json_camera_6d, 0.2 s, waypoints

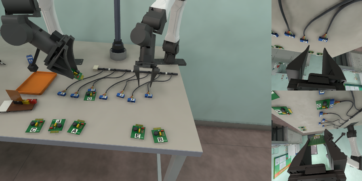R -223 -62 573, 74 52 42, -3 -60 80, 44. L 38 -26 686, -6 99 11, 100 6 -1, 45. Camera 463, 4 -78 -63
{"right": {"position": [-0.223, -0.062, 0.573], "rotation": [-0.667, 0.604, 0.435, -0.026, -0.603, 0.797], "gripper": 0.044}, "left": {"position": [0.038, -0.026, 0.686], "rotation": [0.018, -0.108, 0.994, 0.998, 0.062, -0.011], "gripper": 0.045}}

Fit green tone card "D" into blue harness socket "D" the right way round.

{"right": {"position": [-0.223, -0.062, 0.573], "rotation": [-0.668, 0.604, 0.435, -0.027, -0.603, 0.797], "gripper": 0.034}, "left": {"position": [0.051, -0.020, 0.691], "rotation": [0.027, -0.104, 0.994, 0.998, 0.067, -0.020], "gripper": 0.045}}
